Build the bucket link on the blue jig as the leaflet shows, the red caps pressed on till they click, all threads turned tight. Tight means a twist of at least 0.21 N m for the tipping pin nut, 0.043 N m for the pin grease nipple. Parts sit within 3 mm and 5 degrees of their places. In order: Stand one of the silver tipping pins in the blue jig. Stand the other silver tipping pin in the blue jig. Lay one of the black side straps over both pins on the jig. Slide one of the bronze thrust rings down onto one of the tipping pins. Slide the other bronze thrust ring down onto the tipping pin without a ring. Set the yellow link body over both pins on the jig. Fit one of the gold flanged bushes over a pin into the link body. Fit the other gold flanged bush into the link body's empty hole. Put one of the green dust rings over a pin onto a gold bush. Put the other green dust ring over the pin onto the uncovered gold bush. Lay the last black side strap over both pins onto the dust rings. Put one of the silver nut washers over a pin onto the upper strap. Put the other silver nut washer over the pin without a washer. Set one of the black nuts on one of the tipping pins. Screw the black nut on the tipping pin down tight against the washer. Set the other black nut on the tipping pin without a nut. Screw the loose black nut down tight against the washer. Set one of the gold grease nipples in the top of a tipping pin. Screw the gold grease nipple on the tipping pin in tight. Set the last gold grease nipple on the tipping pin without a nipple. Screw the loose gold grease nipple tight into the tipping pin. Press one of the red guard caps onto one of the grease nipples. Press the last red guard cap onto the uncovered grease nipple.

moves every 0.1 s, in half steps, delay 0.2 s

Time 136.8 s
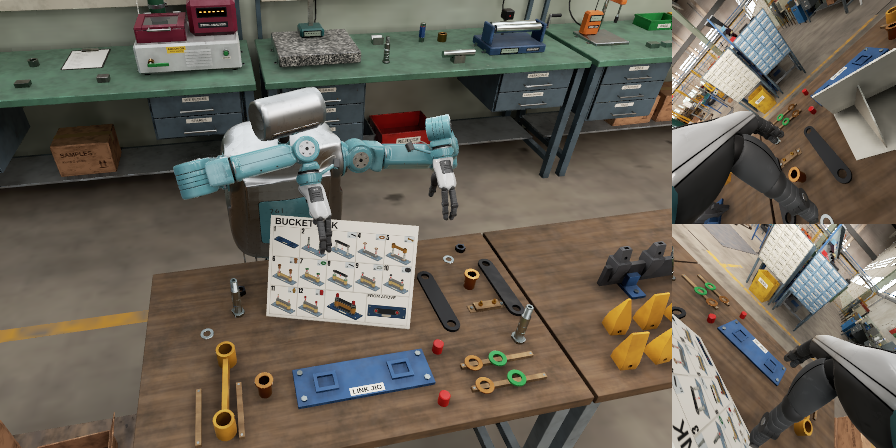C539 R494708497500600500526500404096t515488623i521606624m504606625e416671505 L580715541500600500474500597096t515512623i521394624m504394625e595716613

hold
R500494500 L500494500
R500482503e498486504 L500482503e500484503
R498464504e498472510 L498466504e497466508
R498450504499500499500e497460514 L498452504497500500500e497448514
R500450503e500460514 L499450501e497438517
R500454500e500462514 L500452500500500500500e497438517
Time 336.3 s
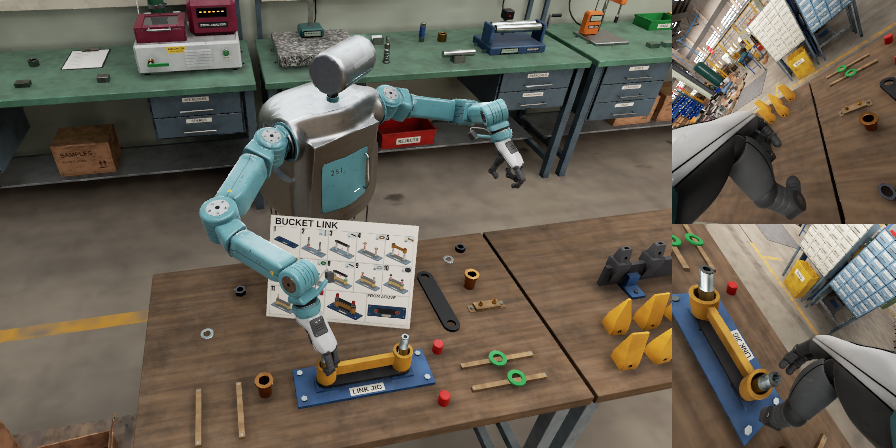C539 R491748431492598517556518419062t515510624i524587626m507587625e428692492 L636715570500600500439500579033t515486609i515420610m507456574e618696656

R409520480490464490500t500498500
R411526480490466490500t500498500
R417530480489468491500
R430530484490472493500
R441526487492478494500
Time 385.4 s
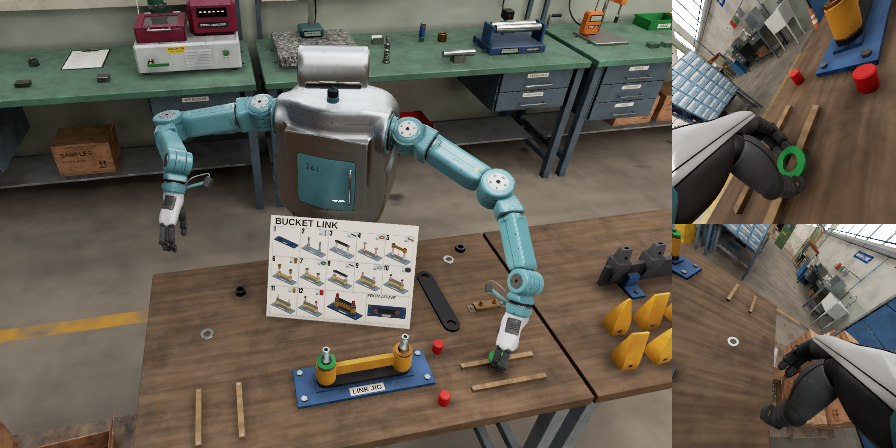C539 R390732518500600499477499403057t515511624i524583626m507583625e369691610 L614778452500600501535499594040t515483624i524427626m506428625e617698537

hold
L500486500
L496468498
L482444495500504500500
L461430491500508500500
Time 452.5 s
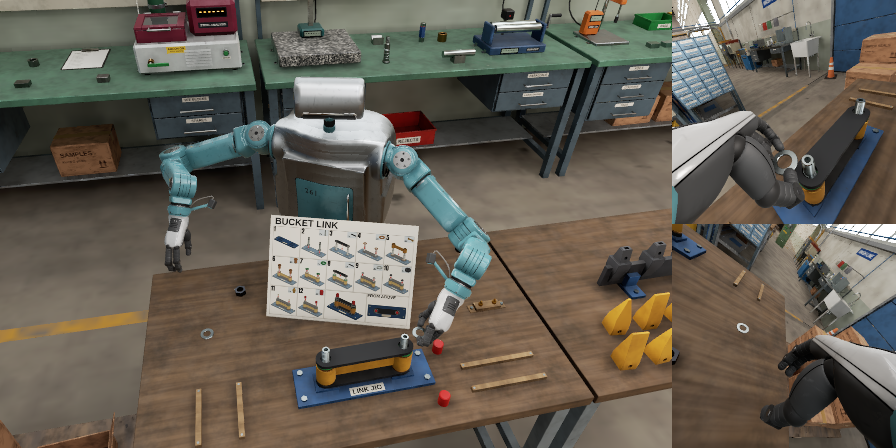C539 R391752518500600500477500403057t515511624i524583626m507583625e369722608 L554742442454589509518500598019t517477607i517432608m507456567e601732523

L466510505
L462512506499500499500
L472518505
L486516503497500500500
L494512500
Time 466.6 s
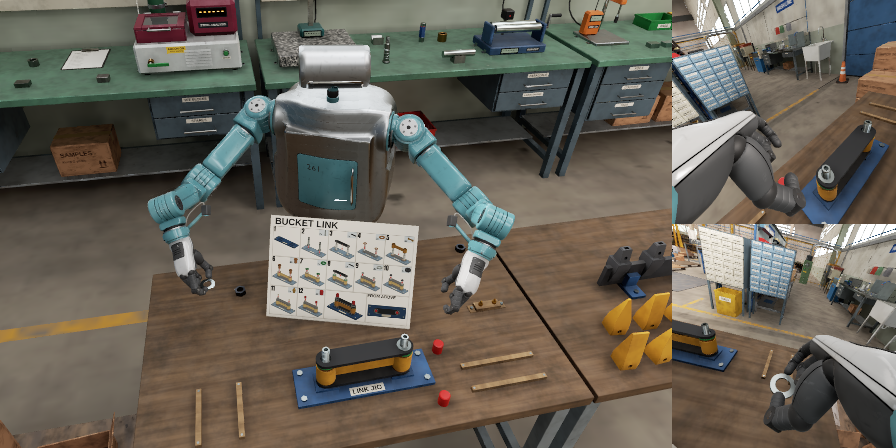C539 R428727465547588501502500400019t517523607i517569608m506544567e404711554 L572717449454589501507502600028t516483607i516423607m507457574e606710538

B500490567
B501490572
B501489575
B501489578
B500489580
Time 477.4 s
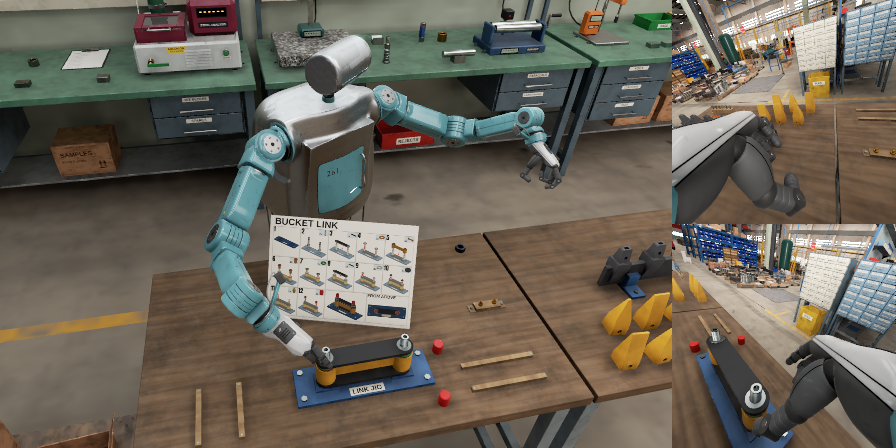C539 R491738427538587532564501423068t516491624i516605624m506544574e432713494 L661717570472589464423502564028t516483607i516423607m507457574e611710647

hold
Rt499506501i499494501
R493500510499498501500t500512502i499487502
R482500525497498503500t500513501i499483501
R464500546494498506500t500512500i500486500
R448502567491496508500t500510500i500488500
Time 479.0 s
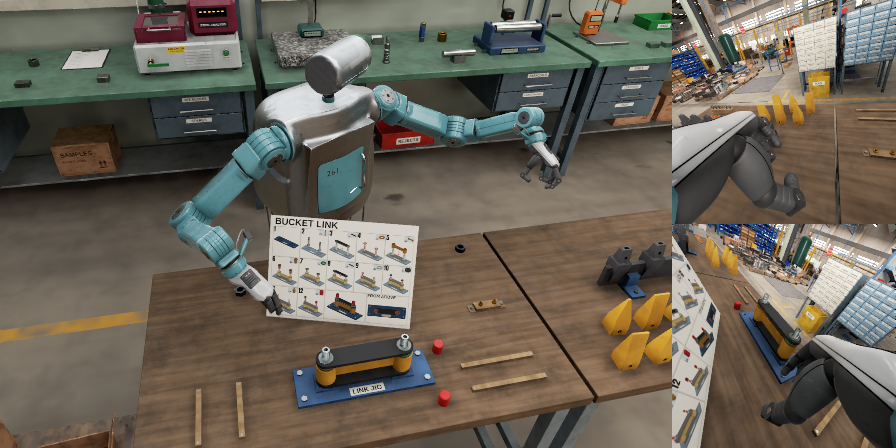C539 R458745471518597516572499430031t515514625i515577625m506544574e396727538 L662717570472589464423502564028t516483607i516423607m507457574e611710647

R433546586490492513500t500501500
R434548585488494511500
R437550582490494510500
R439552581493494510500
R446550571493496510500
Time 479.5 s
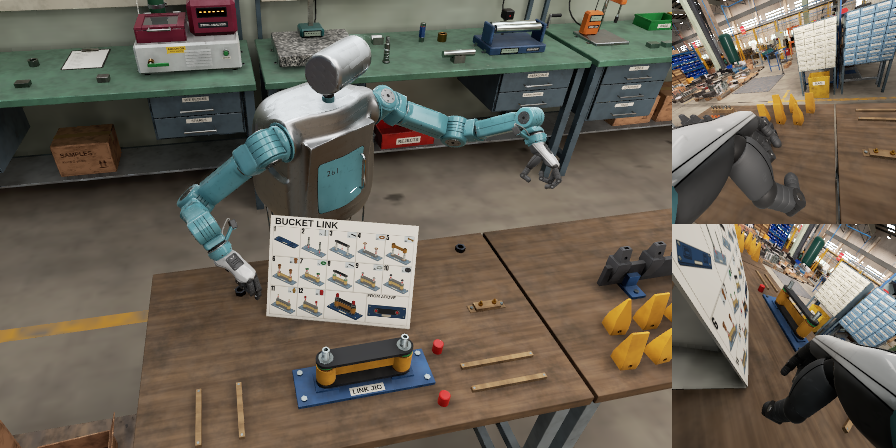C539 R441756493508599507575499434030t515516625i515577625m506544574e396731571 L661717570472589464423502564028t516483607i516423607m507457574e611710647

R455544560494496508500
R468532545496496507500
R478522529496498504500
R488512517
hold
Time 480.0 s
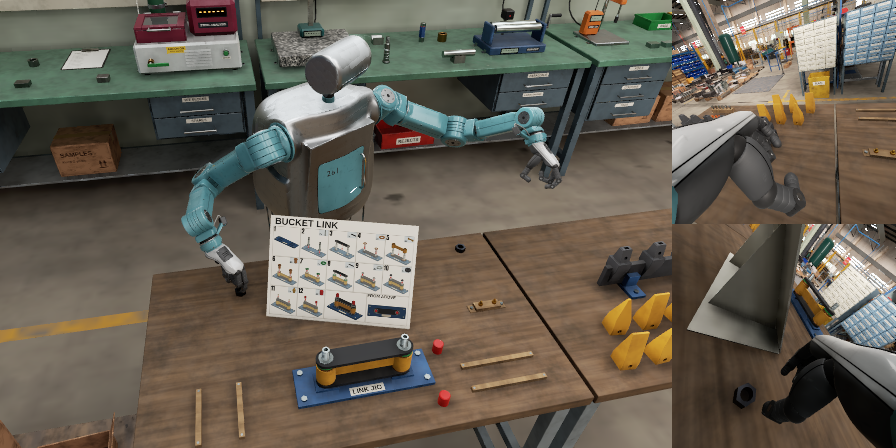C539 R429767509500600501578500437030t515516625i515577625m506544574e402727592 L662717570472589464423502564028t516483607i516423607m507457574e611710647

hold
hold
hold
R508512509
R514524517
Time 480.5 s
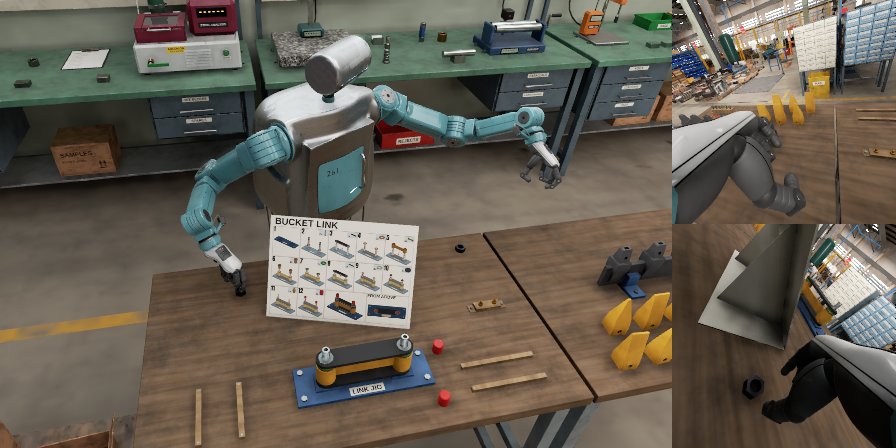C539 R428768510500600500578500437030t515516625i515577625m506544574e402727593 L661717570472589464423502564028t516483607i516423607m507457574e611710647

R517538520
R512546516
R507542510
R503528503
R500514500
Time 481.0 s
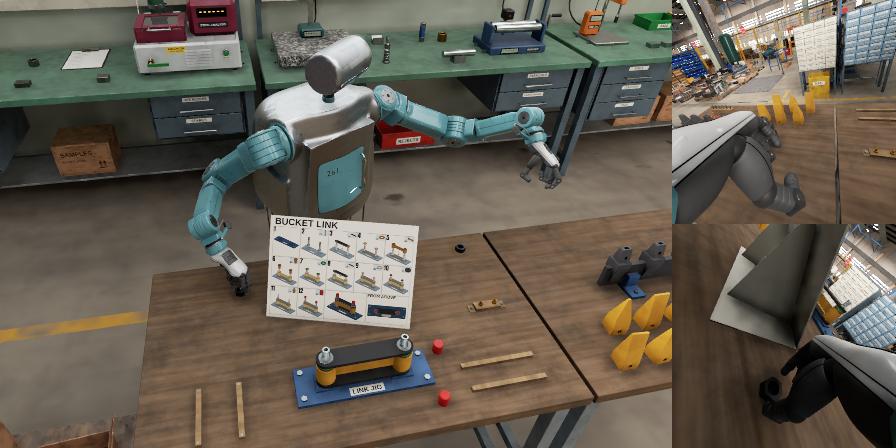C539 R431777514500600500578500437030t515516625i515577625m506544574e407729597 L662717570472589464423502564028t516483607i516423607m507457574e611710647

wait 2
Rt500503500i500498500
Rt500505500i500495500
Rt500505500
Rt500505500i500495500
Rt500505500i500496500
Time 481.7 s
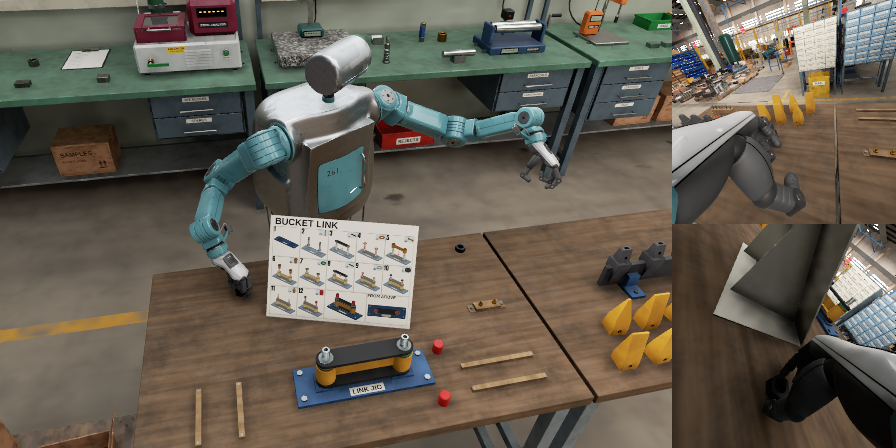C539 R431779514500600500578500437024t515519625i515574625m506544574e408730597 L661717570472589464423502564028t516483607i516423607m507457574e611710647

Rt500505500i500496500
Rt500505499i500496500
Rt500506499i500495500
Rt500505500
Rt500502500
Rt500509498i501490498m500500498
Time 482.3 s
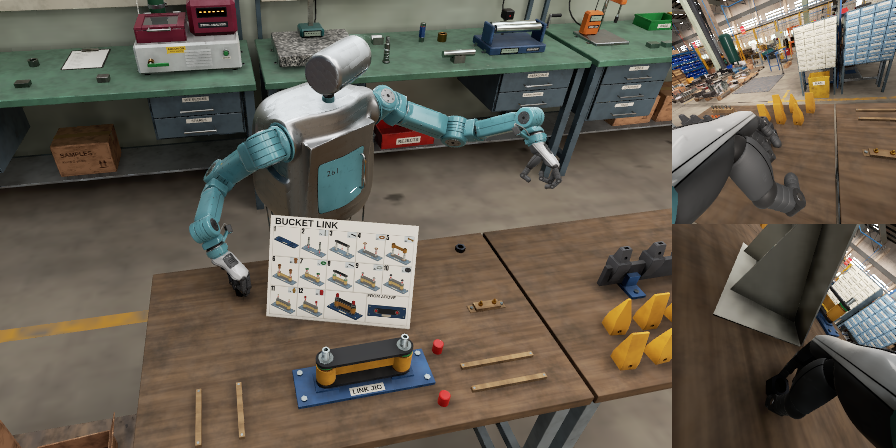C539 R431779514500600500578500437015t515526624i515568626m506544574e408730597 L662717570472589464423502564028t516483607i516423607m507457574e611710647

R500502500t501516495i502483495m500500497
Rt501519494i503481494m500500497
Rt502520494i504479493m500500497
Rm500500497
Rm500500497
Ri502480494m500500497
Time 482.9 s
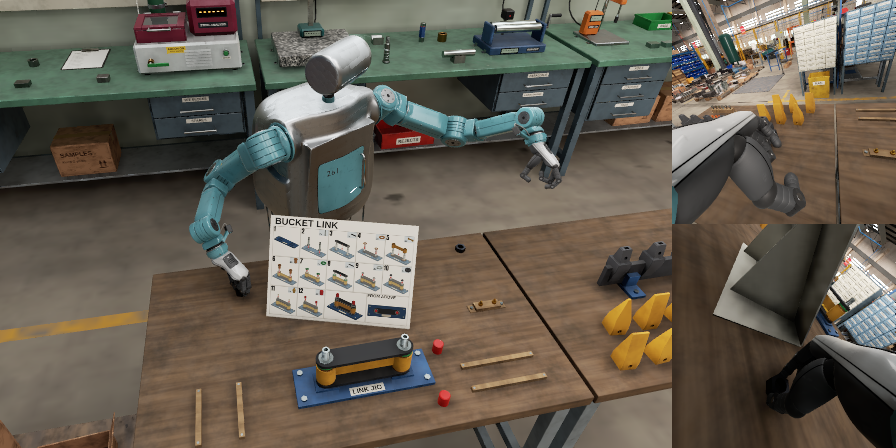C539 R431779514500600500578500437013t515527624i516567625m507544569e408730597 L661717570472589464423502564028t516483607i516423607m507457574e611710647

hold
R500492500m500500497
R500478500
R500456500m500500497e490492496
R501436499e483488491
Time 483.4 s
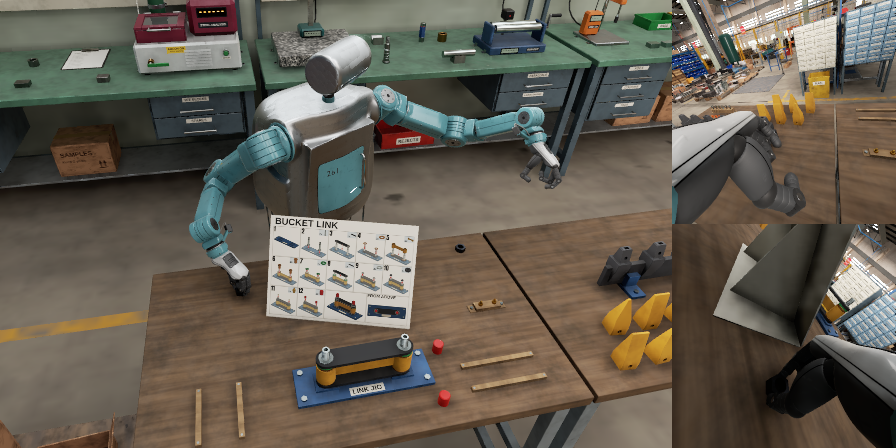C539 R431777514500600500578500437013t515527624i516566626m507544565e407729597 L661717570472589464423502564028t516483607i516423607m507457574e611710647

R513430482500498500500
R533438457500494500500m500501499
R554450432500490500500
R564458419500488500500
R568462415500488500500
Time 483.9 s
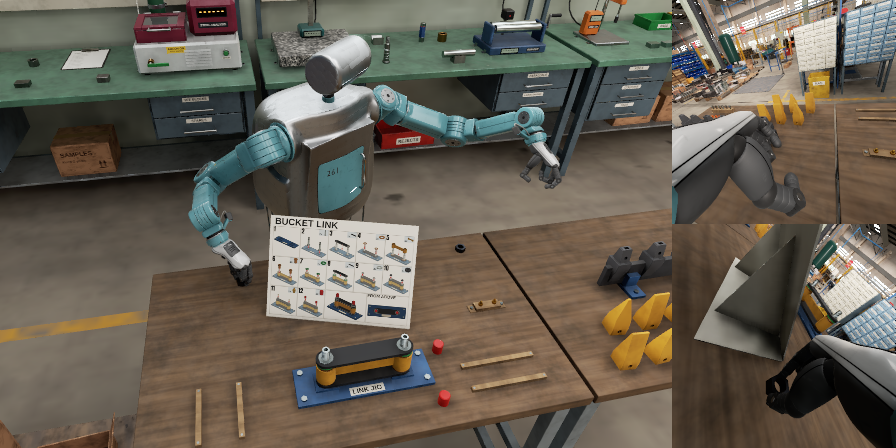C539 R437761506500600500580500441013t515527624i516566626m507545563e399729585 L661717570472589464423502564028t516483607i516423607m507457574e611710647

R570462414500488500500
R568462412500488500500
R568464412499488499500e510490360
R570464414499488499500e518482369
R570462414499488499500
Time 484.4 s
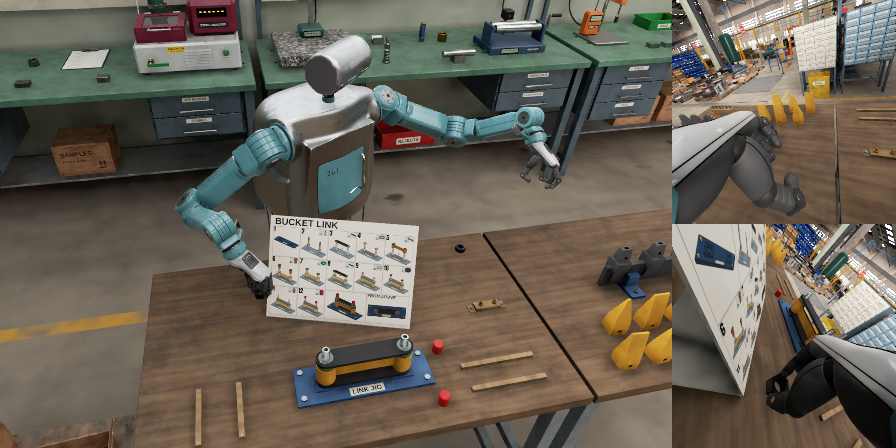C539 R455752483499600501587501450013t515527624i516566626m507545563e395729547 L661717570472589464423502564028t516483607i516423607m507457574e611710647

R570462414499488499500
R570462414499488499500
R567464417499488499500
R563466421499490499500
R561468425499490496500
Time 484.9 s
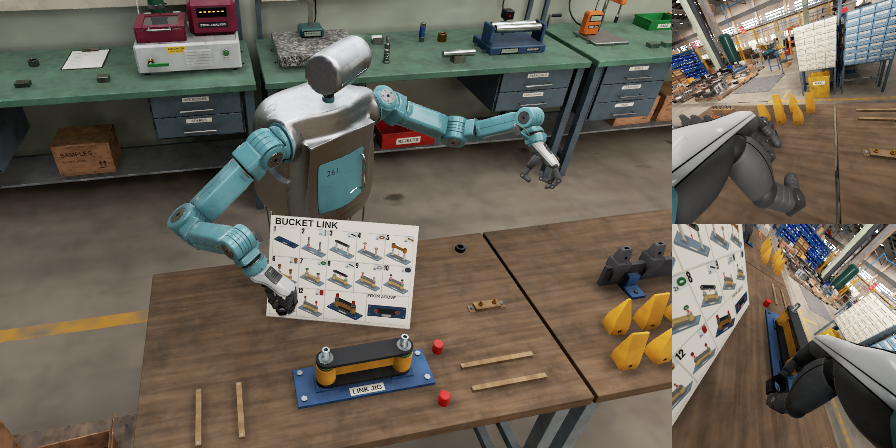C539 R473742460499600501591501460013t515527624i516566626m507545563e402716515 L662717570472589464423502564028t516483607i516423607m507457574e611710647

R557470429499490496500
R552472433497490497500e579502447
R555472430499490499500e602516450
R567470425499488499500e617504446
R567478428499488499500
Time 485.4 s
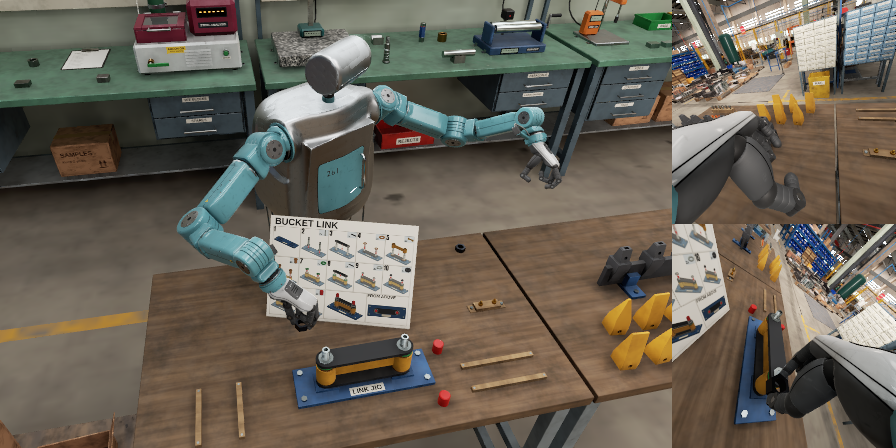C539 R486734441500600501594501467013t515527624i516566626m507545563e420709498 L661717570472589464423502564028t516483607i516423607m507457574e611710647

R555498442499490499500
R536516463
R517528483497498500500t503520494
R506526494
hold
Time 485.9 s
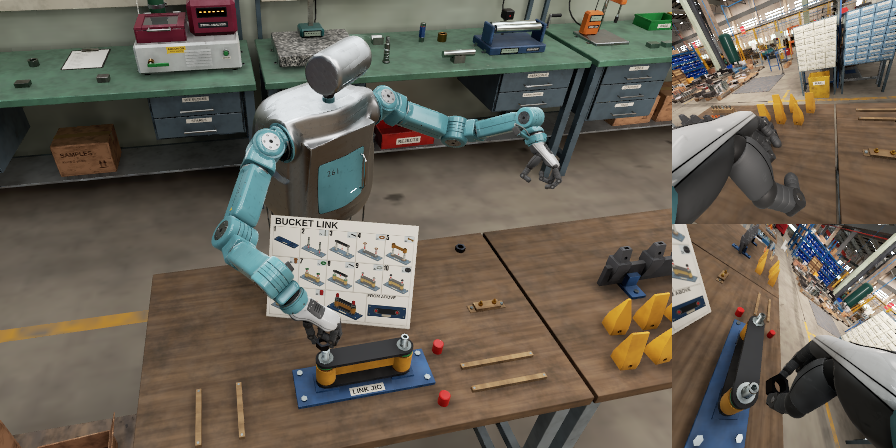C539 R497734428500600501596500473013t515527624i516566626m507545563e440707490 L662717570472589464423502564028t516483607i516423607m507457574e611710647

hold
R501500501
hold
hold
R501506510
R502514520
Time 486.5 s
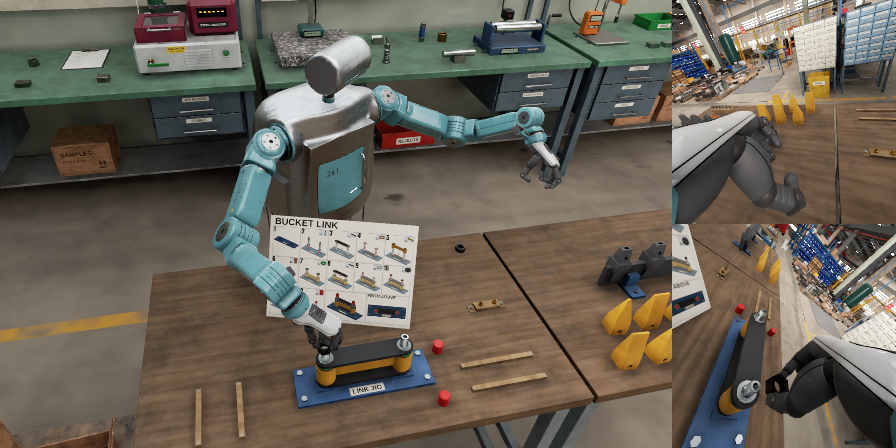C539 R497736428500600500596500474013t516527624i516566626m507545563e440708490 L661717570472589464423502564028t516483607i516423607m507457574e611710647

R504522524
R505526523497500500500
R504524513
R501518504
R500512500
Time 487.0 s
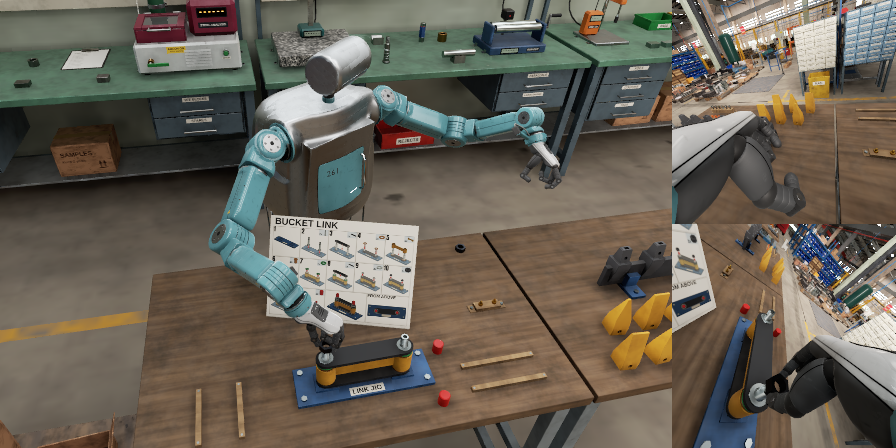C539 R499741433500600499596500474013t516527624i516566626m507545563e435712493 L661717570472589464423502564028t516483607i516423607m507457574e611710647

R500508500
R500506500
hold
hold
hold
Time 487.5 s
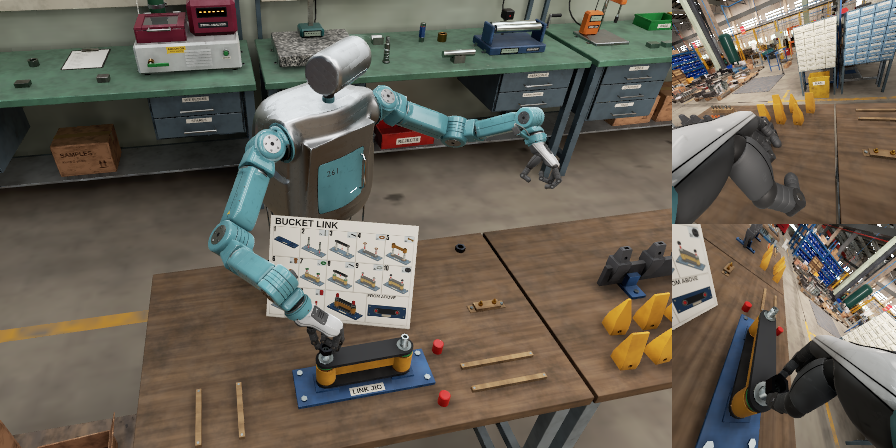C539 R498743433500600499596500473013t516527624i516566626m507545563e435713493 L661717570472589464423502564028t516483607i516423607m507457574e611710647

R500508500
R500518500
R500522500
R500524500
R500526500
R501514499500504500500
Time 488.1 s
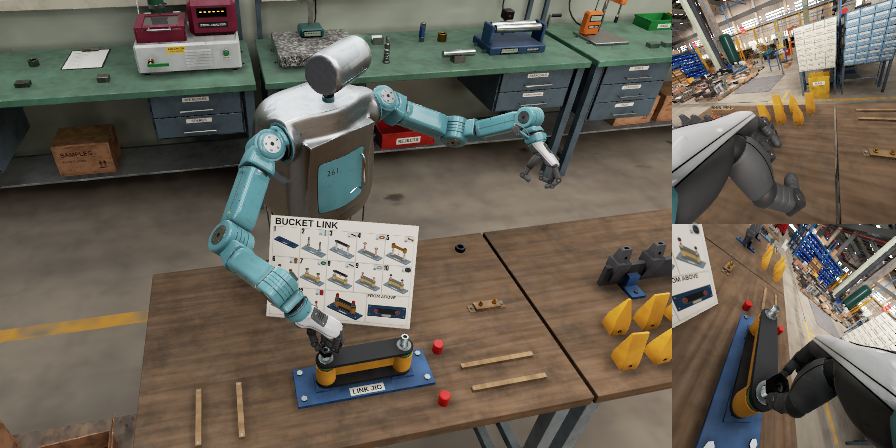C539 R498747433500600499596500474013t516527624i516566626m507545563e435714494 L661717570472589464423502564028t516483607i516423607m507457574e611710647

R501502501500528500500
R501502501500556500500
R501502501500570500500
R501502501500572500500
R501502501501572499500
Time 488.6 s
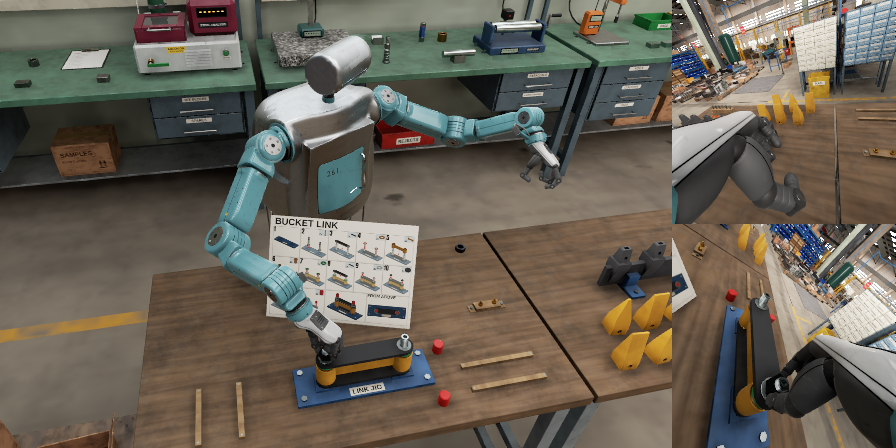C539 R498748433500600499583500444014t516527624i516566625m507545563e431717497 L661717570472589464423502564028t516483607i516423607m507457574e611710647

R501502501501568499500
R501502501500544500500
hold
hold
hold
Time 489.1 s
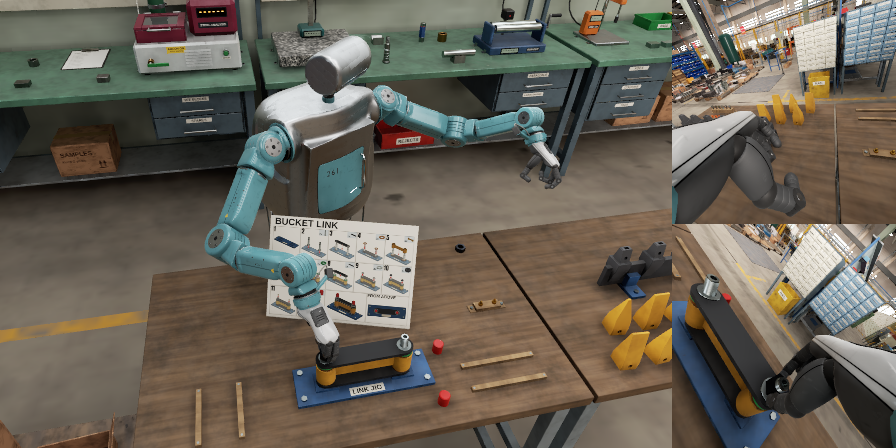C539 R498748433500600499550499413014t515527624i516566625m507545563e431720498 L661717570472589464423502564028t516483607i516423607m507457574e611710647

Rt502510498i501490498
Rt500499500i500499500
Ri500501500
Rt500499500i500501500
Rt500498500i500502500
Rt500498500i500502500
Rt500492500i500508500m500499504
Rt500490500i500510500m500499506
Rm500500507
